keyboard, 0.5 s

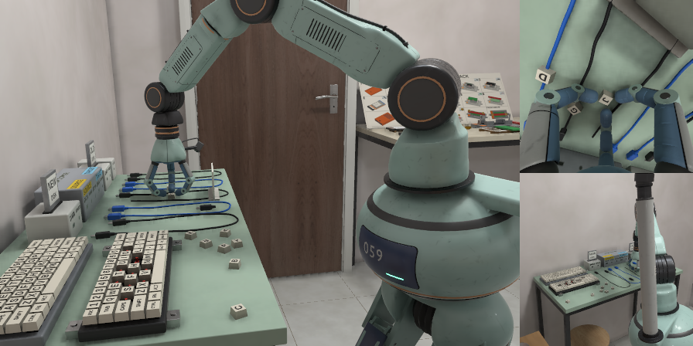R -237 313 1090, -1 100 0, 14 0 -99, 27, tips 0 -22 133, 19 11 133, -19 10 133. Base. Camera 1173, -1 23 97, 100 2 0

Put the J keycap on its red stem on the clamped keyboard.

> d1 f5 w1 x15 thumb 0 8 0 index -8 -5 0 middle 8 -4 0
